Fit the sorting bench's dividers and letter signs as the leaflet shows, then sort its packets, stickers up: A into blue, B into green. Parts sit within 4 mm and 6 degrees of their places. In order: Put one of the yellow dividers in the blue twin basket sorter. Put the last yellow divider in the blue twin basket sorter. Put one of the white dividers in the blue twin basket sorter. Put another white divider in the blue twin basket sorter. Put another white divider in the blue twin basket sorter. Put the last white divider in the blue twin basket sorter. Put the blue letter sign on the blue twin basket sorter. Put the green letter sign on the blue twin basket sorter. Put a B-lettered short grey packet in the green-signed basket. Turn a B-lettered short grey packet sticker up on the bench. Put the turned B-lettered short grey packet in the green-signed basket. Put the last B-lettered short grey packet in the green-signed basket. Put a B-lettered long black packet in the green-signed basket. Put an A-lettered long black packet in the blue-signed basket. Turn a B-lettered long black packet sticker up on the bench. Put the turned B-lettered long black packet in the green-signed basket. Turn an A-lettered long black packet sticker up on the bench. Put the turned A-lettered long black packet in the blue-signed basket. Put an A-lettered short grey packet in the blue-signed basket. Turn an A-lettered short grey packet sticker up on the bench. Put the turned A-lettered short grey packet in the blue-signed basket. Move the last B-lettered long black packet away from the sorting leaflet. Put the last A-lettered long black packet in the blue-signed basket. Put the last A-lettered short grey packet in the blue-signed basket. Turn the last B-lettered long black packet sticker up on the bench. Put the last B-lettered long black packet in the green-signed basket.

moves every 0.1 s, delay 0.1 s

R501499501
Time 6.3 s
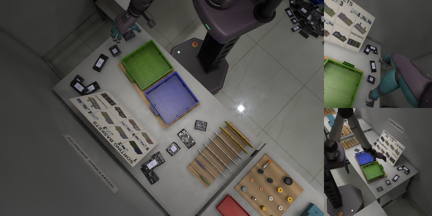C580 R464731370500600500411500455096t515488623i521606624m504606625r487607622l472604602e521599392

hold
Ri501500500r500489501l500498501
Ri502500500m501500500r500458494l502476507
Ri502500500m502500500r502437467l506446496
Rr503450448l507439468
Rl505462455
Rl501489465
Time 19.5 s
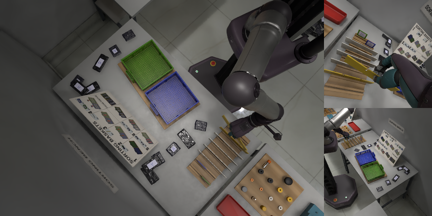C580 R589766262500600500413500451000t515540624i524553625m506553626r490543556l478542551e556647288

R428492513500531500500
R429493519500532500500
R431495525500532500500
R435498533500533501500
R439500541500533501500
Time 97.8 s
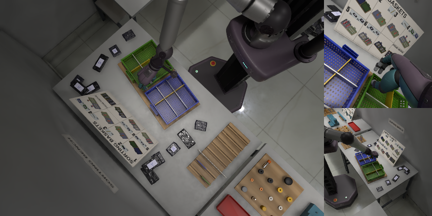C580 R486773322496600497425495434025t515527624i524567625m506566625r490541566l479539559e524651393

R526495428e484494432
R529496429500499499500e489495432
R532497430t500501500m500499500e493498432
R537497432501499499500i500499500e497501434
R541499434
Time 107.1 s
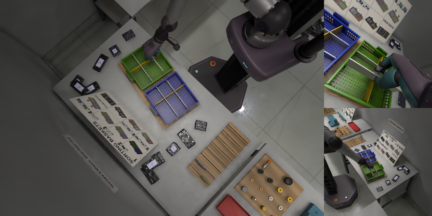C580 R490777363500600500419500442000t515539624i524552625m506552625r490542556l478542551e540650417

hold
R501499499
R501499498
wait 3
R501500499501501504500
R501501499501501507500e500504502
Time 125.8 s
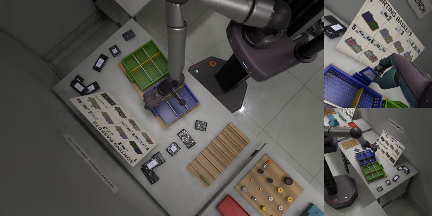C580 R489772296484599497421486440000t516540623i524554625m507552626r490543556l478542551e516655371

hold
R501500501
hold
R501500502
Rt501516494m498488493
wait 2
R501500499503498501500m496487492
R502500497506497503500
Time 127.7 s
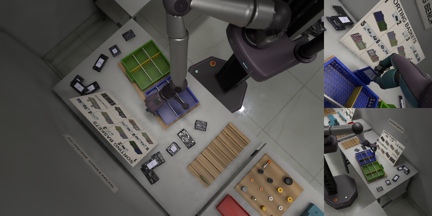C580 R490773295475596510428489432000t516540624i524554625m507552625r490543556l478542551e516652359

R499502504494500496500
R499503504494500496500
R498505504496501497500
R499507503
R500507503499500499500
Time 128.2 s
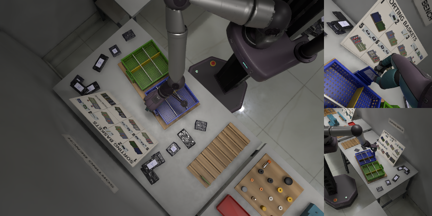C580 R490774295480598503427488433000t516540623i524554625m507551625r490543556l478542551e516654365

R500507503
hold
hold
R500501503
R501496503e501497504
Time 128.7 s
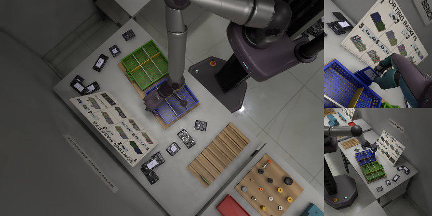C580 R490774295481598503427487432000t516540623i524554625m507551625r490543556l478542551e516654366

R501493504501499499500
R503490503501497498500
hold
R503495502
hold
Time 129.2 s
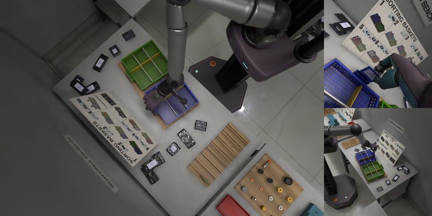C580 R490771296483598503429490431000t516540623i524554625m507551625r490543556l478542551e517651367

R500499501t501516494i498492497
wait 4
R500499500
hold
hold
hold
R502501498503500502500
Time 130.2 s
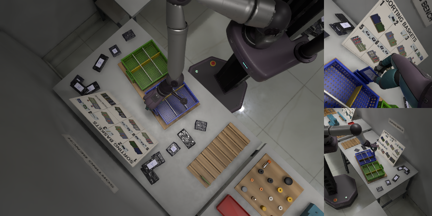C580 R490771296483598503429490431000t516539624i524554625m507551625r490543556l478542551e517650367

R502502497506501504500
R503503495508501505500
R502503496508501505500
R502504497506501504500
R501504499t500517494m498490495
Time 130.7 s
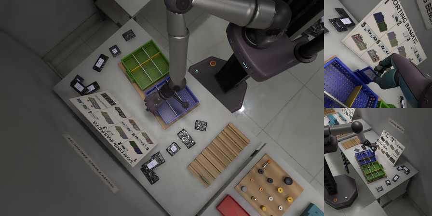C580 R490772295478597511429492430000t516539624i524554625m507551625r490543556l478542551e517649358

R502503500
R502502500
R501501501498500498500
R500501502495500497500
R498501503493500496500
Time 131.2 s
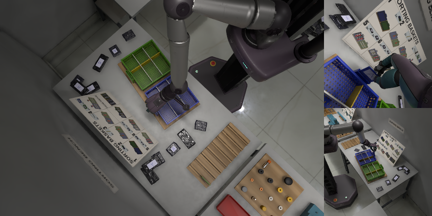C580 R491774295477596514428492431000t516540624i524554625m507551625r490543556l478542551e516650355

R499501503493500496500
R499503503
R499504503
R500503501
hold
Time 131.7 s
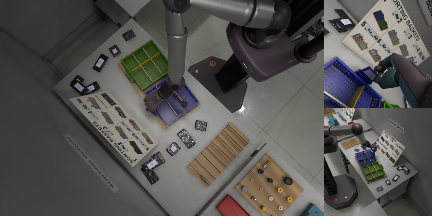C580 R490775295481598506428491431000t516540624i524554625m507551625r490543556l478542551e516653362

hold
hold
R501503501
R501507501t500513495i498494497m499492496
Rt500504499i499498499m499497499
R501503500t500499500i500501500m500501500
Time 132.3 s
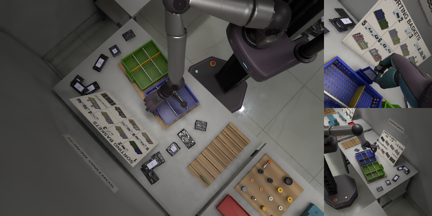C580 R490776295481598506428491431000t516540624i524554625m507552626r490543556l478542551e515654362

Rt500497500i500503500m500503500
Rt500495500i500505500m500505500
Rt500487500i500513500m500516500r500499502l500498503
Rt499490500i500510500m500513499r500498506
Rt499494500i500506500m499508499r500498506l501498506
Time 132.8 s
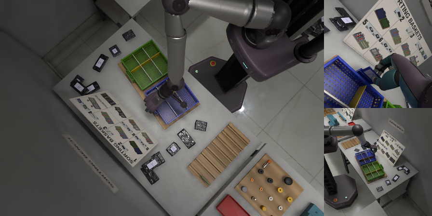C580 R490777295481598506428491431012t516533624i524560625m507559626r490542557l478542551e515655362

Rr500499502l501500504
Rr500500502l500500502
Rr500500502l500500502
hold
Rr500500502
Rr500500502l500500501
Rr500500502
hold
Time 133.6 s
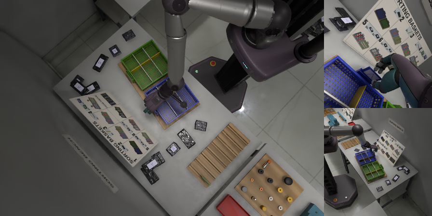C580 R490777295481598506428491431025t515527624i524566625m506567625r490540565l478540558e515655362

R501498501l501499501
R501489501e502492504
R502478499
R509471489499500499500
R518472476499499498500
R529483460499499497500e504487467
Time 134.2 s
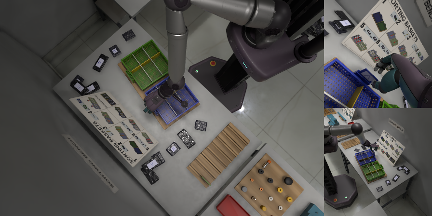C580 R491771294481598506428491432025t515527624i524566625m506567625r490540566l479539560e517650362

R537496449500499497500e502500454
R542505443499500497500e501511448
R543507441499500497500e503515446
R543507442499500497500e505516448
R543507442499499497500t500501500e508517448
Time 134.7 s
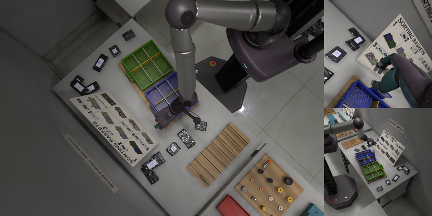C580 R508769270486599504428493431025t515527624i524566625m506567625r490540566l479539560e519650339

R543508442499499497500t501506499i499498500m500498500r500500499l500500499e511518448
R543508441499499497500t500501500i500499500r499500500l500501500e514519449
R543507441499500497500t500505499i500497500r500500499e517519451
R543507442498500497500t500498500i500501500m500501500r500500501l500500501e520521452
R543507442498500497500t500505499i500497499m500498499r500500499l500500499e522520455
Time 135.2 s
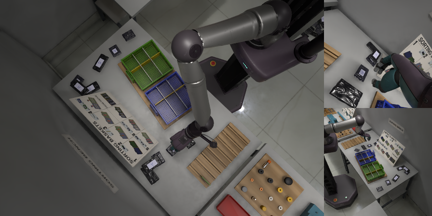C580 R526773246491600503428496430020t515530624i524565625m506565625r490540566l479540559e523657320

R542507442498499497500t500499501i500499500m500498500r500500501l500499500e525521456
R542507442499499497500t500503500i500497500m500498500r500500499e528523457
R542507443499499497500t500499501i500499501m500499501r500500501e530523460
R541506445498500497500t500505499i500498500m500498500r500500499e532524462
R537506450498500497500t500499500i500501500m500501500r500500501e532524466
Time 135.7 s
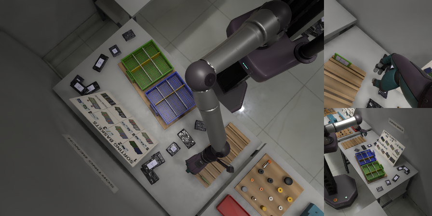C580 R545776219496600502429498430016t515532624i524562625m506563625r490540566l478539560e535667300

R530504461i500501500m500499500
R521503473499499498500i500501500
R511500485
hold
R501499500
